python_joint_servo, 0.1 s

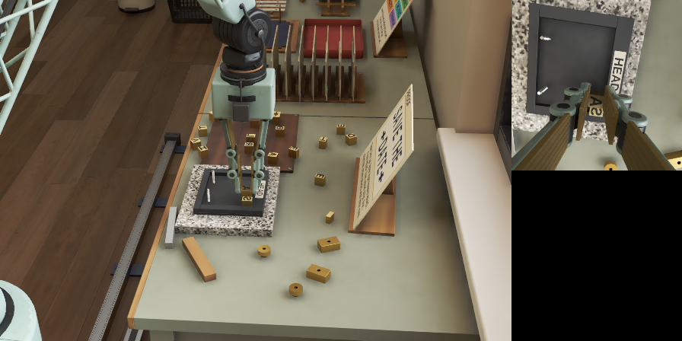R joints 38 30 120 0 30 -43, 532 -397 68, 0 0 -100, 7 -100 0, 20. Torso joints 54. Base. Camera -830 -664 923, 84 15 -51, 17 -99 -2
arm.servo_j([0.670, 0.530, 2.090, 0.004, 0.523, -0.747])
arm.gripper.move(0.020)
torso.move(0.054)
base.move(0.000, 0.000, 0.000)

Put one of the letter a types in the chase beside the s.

arm.servo_j([0.670, 0.540, 2.097, 0.003, 0.504, -0.746])
arm.gripper.move(0.012)
